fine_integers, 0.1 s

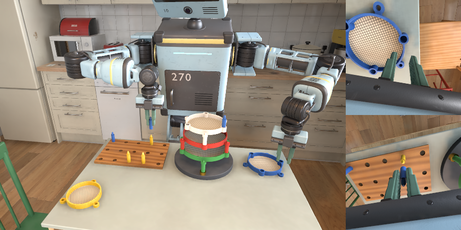R 307 -159 232, 1 -1 -100, -1 100 -1, 13. L 401 375 161, 0 0 -100, 34 94 0, 26. Base. Camera 1178 65 673, -90 -13 -41, -14 99 0
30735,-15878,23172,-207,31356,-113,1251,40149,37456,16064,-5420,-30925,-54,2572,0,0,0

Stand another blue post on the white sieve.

30795,-11514,25742,-199,31396,-22,0,40140,37453,16062,-5423,-30929,-48,2572,-16,-4,0
